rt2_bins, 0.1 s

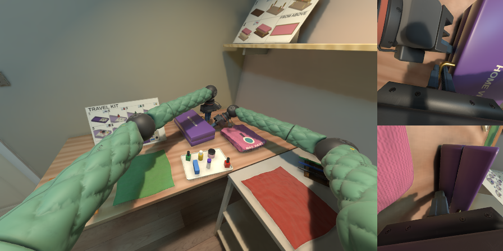R 876 -275 23, -1 78 -63, -45 56 70, 0. L 922 -274 72, -1 1 -100, -30 95 1, 9. Base. Camera 154 -20 541, 83 -12 -54, -15 -99 0

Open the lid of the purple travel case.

0 128 128 127 128 128 128 255 128 128 129 128 128 128 255 128 128 128
